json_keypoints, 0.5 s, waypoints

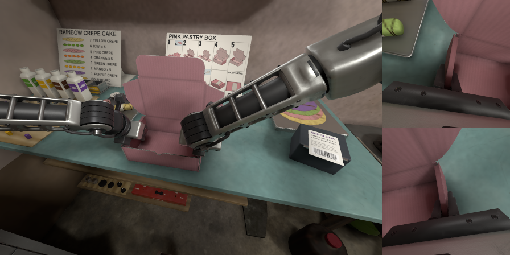R 454 40 23, 57 0 -82, 0 -100 0, 9. L 452 265 23, 56 0 -83, 0 -100 0, 9. Base. Camera 120 14 389, 74 14 -66, 18 -98 0
{"right": {"points": [384.8, 40.0, 121.4, 453.7, 54.6, 23.1, 453.7, 25.4, 23.1]}, "left": {"points": [384.9, 265.5, 122.1, 452.0, 250.7, 22.6, 452.1, 279.6, 22.6]}, "base": [0.0, 0.0, 0.000]}

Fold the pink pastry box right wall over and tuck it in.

{"right": {"points": [400.8, 41.1, 120.9, 468.8, 54.4, 22.0, 468.8, 27.3, 22.0]}, "left": {"points": [398.1, 266.0, 121.5, 466.0, 255.8, 22.6, 466.1, 275.8, 22.6]}}
